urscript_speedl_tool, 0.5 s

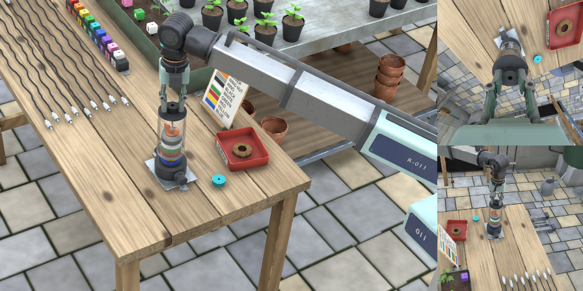R -33 1181 1470, 0 100 0, 99 0 12, 30. Base. Camera 1421, 5 67 75, 100 -7 0

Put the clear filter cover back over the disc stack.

speedl(in_tool([0.000, 0.000, 0.015, 0.00, 0.00, 0.00]), a=5)
rq_move(201)
set_base([0.000, 0.000, 0.000])
